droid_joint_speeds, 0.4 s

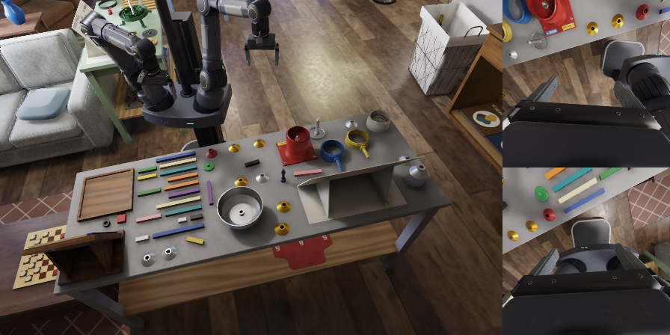R joints -41 21 17 90 -17 87 61, 306 39 316, 0 0 -100, 0 -100 0, 110. L joints 44 -23 -5 87 -15 100 -54, 150 470 387, 0 0 -100, 0 -100 0, 110. Torso joints 482. Base. Camera 1309 656 1151, -60 -15 -78, -15 99 -8

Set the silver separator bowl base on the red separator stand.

[-0.02, 0.08, 0.02, -0.01, -0.02, -0.05, -0.07, 0.36, 0.03, 0.08, -0.07, 0.00, 0.01, -0.09, 0.06, 0.36, 0.000, 0.000, 0.000, 0.000]
